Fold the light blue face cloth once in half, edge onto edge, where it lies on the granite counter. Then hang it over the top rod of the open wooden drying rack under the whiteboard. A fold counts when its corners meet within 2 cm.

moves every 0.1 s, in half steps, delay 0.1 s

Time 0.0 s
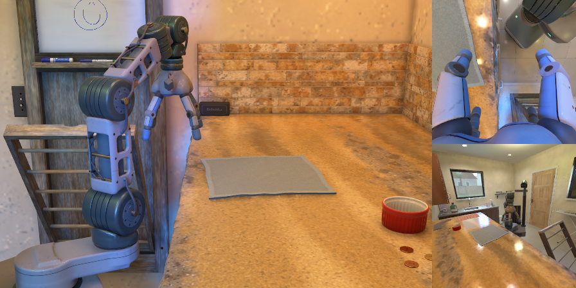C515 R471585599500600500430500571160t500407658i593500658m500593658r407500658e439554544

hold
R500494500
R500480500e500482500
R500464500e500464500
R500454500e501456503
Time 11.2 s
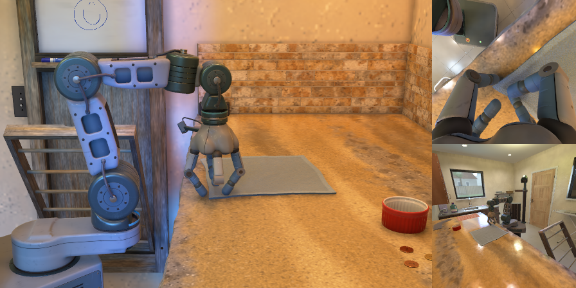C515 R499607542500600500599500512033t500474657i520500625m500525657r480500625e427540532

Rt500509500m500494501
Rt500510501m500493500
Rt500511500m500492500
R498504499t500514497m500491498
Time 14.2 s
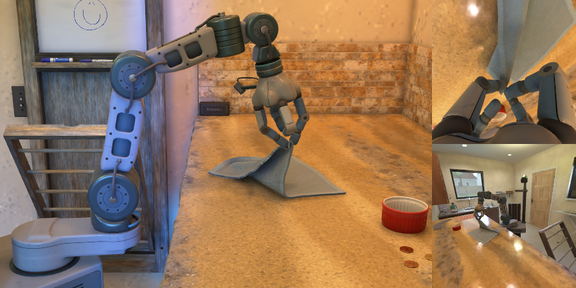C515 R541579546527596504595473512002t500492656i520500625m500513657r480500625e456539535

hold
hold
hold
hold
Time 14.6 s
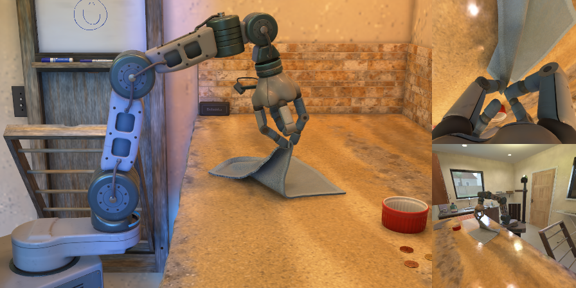C515 R541579546527596504595473512002t500492656i520500625m500513657r480500625e455539535

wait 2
R523508499498494495500
R546518496496488491500
R557524495494486490500
R557524495495486488500
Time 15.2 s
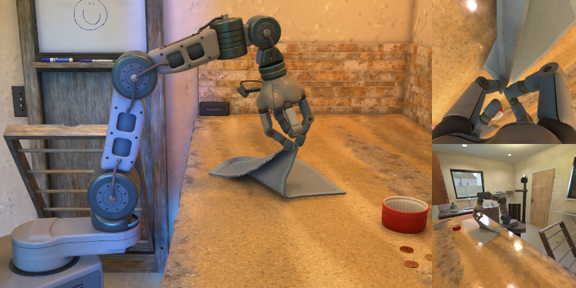C515 R546581546530595504594470516002t500492656i520500625m500513657r480500625e458540536

R555530496496488486500
R551536498499490486500
R545544506501496485500
R536550509501500485500
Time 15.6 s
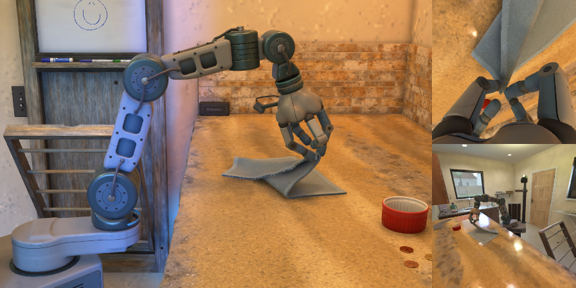C515 R558587545538592504589462526002t500492656i520500625m500513657r480500625e463541537

R529554509501500485500
R525556509502500488500
R518554505503500490500
R511546504501500494500
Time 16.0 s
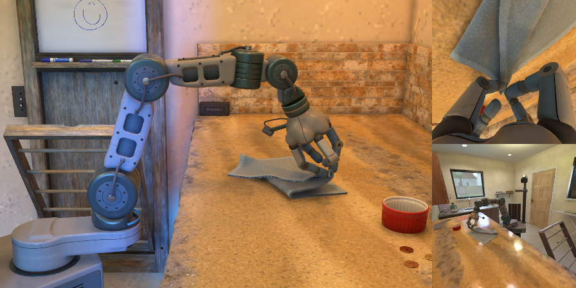C515 R565599547547588506585454525002t500492656i520500625m500513657r480500625e463541537

R505526503500500496500
hold
R498500499
hold
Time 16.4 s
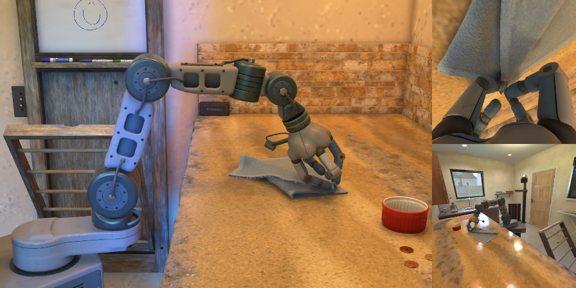C515 R567605548550587506583451525002t500492656i520500625m500513657r480500625e463541538

Rt500491501m500506500
Rt500491499
Rt500490500m500506500
Rt500486502m500508500
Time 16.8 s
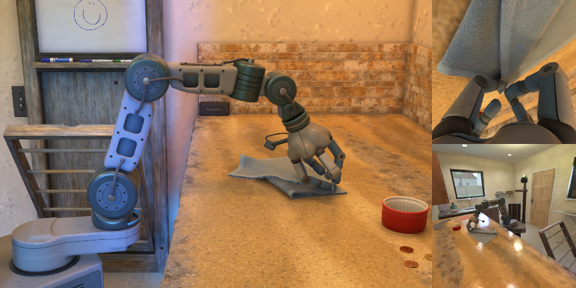C515 R567605548550587506583451525009t500488656i520500625m500516656r480500625e463541538

Rm500508501
R500502500t500491502m500507501
hold
hold
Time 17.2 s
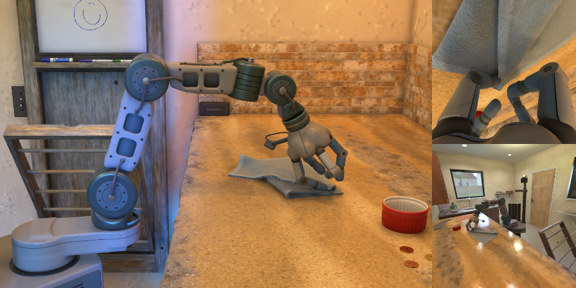C515 R567604548550586506583450525026t500479656i520500625m500524657r480500625e463541538

hold
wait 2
R499478502499500506500
R494454506499500511500
R470448518499500515500
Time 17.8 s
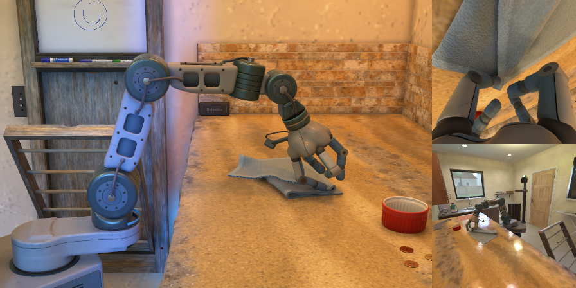C515 R567603548548587506584452525031t500476657i520500625m500526658r480500625e464542538

R441456529498498520500
R420472538498498520500
R416488541498498517500
R444498526499500511500
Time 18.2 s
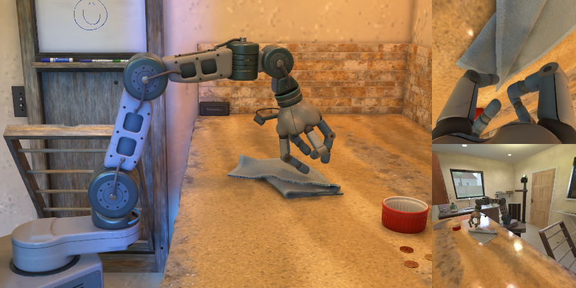C515 R556594553537593505589463526033t500474657i520500625m500526658r480500625e460541540

hold
hold
hold
hold
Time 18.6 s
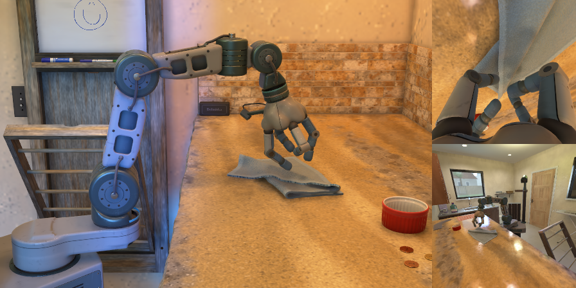C515 R549594556533594505591467526033t500474657i520500625m500526658r480500625e456540541

R464496516499500506500
R428494531499500515500
R409494541498498517500
R411496542498498517500
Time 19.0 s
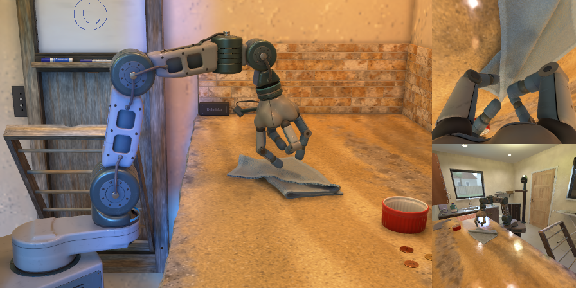C515 R541593559528596504592472527033t500474657i520500625m500526658r480500625e452539543

R412498540499498518500
R412498540499500518500
R415498538498500517500
R421498536498498517500
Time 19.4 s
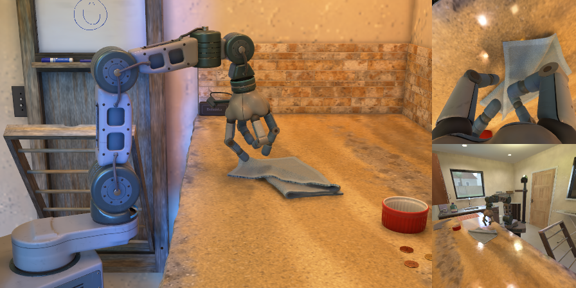C515 R522592568517599504595483528033t500474657i520500625m500526658r480500625e442538545

R435498531499498513500
R453498520499500511500
R475500509
Re503500490
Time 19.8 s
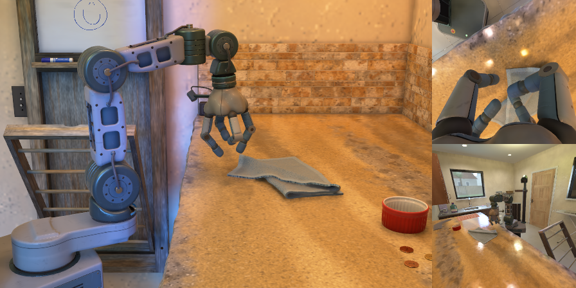C515 R507592574508600503596492528033t500474657i520500625m500526658r480500625e437538546

hold
R501498498
hold
hold
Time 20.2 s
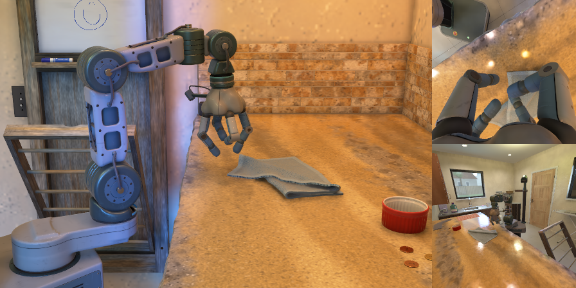C515 R506592575507600502596493528033t500474657i520500625m500526658r480500625e437538545

R504506502499486502500
R509512505499472502500
R511516508499466502500
R510516508499466502500
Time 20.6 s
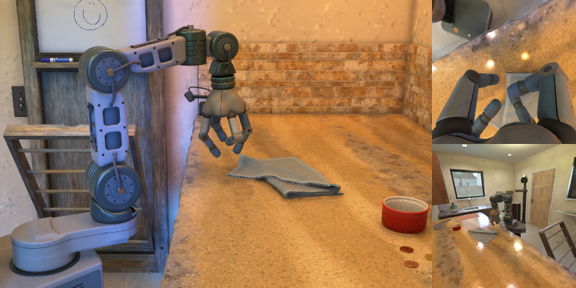C515 R507593575506600502592494538033t500474657i520500625m500526658r480500625e439538544

R510516508499466502500
R510516508499466502500
R510516508499464502500
R511516506499464502500
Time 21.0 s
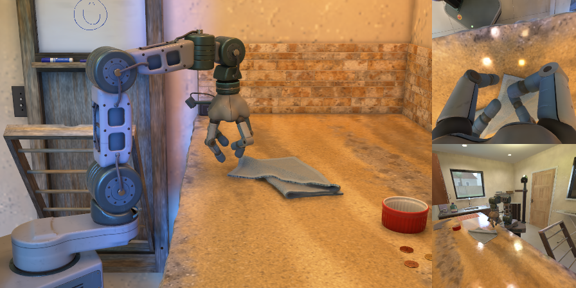C515 R509597577503600502580496560033t500474657i520500625m500526658r480500625e443538543

R511516506496466503500
R510516508496466503500
R509516509497466501500
R510516508499466502500
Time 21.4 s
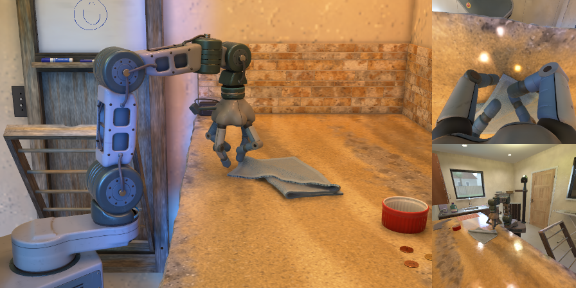C515 R511600579501600501561499579033t500474657i520500625m500526658r480500625e447538544

R509520505499470502500
R507522504500478500500
R503516504500488500500
hold
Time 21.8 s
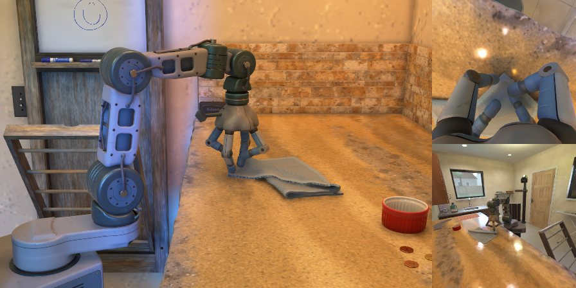C515 R513605580500600500542500591033t500474657i520500625m500526658r480500625e450539545

R500500500
hold
hold
R500504500
R500510500
